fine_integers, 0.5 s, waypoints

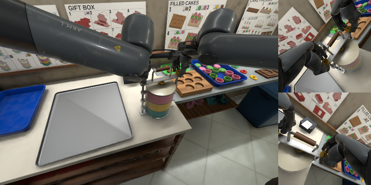R 544 -234 226, -1 0 -100, 100 4 -1, 28, tips 16 25 124, 25 69 125, 6 69 124, -14 43 57. L 506 -76 226, 0 1 -100, -98 19 0, 27, tips 17 -26 123, 25 -68 124, 6 -70 125, -14 -43 57. Base. Head -7 43. Camera 131 -10 512, 72 -9 -69, -12 -99 0
54388,-23351,22559,-21693,-22679,152,2763,1602,2465,12358,2549,6873,12484,560,6883,12405,-1356,4292,5685,50623,-7573,22595,-19958,24211,113,2664,1659,-2571,12291,2544,-6799,12408,560,-6971,12454,-1355,-4273,5655,0,0,0,-1217,7587

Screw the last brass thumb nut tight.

54362,-23425,22545,-11747,-29153,70,3002,1706,2325,12358,2527,6932,12481,560,6903,12403,-1339,4098,6568,50828,-7542,22555,-28493,13138,130,2785,1656,-2441,12366,2548,-6940,12513,560,-7001,12452,-1355,-4173,6155,-15,2,7,-1214,7587
